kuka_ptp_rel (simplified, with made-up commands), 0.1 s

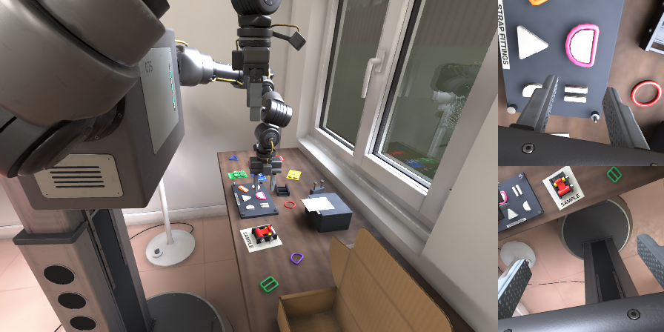R joints 132 -3 -87 117 -68 37 -142, 314 34 429, 0 0 -100, 0 -100 0, 110. L joints 80 41 -110 123 -71 -20 82, 384 265 73, 0 0 -100, 100 4 0, 48. Torso joints 722. Base. Camera 271 -495 555, 6 89 -45, 100 -6 2

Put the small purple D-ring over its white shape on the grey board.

R: PTP_REL {A1 0.05, A2 0.00, A3 0.08, A4 0.06, A5 0.00, A6 0.03, A7 0.10}
L: PTP_REL {A1 1.01, A2 -4.60, A3 -0.94, A4 -1.92, A5 0.76, A6 1.21, A7 -1.47}
